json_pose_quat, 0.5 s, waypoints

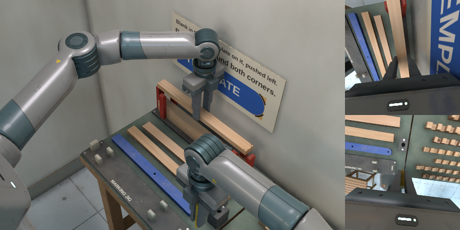R 481 -59 936, -2 0 -100, -1 -100 0, 12. L 745 201 947, -1 0 -100, 100 0 -1, 33. Base. Camera 86 -416 1861, 46 52 -72, 75 -66 -1
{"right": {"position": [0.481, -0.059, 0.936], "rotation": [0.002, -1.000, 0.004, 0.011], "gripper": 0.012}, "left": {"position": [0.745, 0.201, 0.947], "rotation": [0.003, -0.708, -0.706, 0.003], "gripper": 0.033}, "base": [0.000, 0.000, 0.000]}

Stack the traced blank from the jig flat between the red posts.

{"right": {"position": [0.480, -0.058, 0.936], "gripper": 0.000}, "left": {"position": [0.747, 0.201, 0.929], "rotation": [0.001, -0.708, -0.707, -0.001], "gripper": 0.022}}
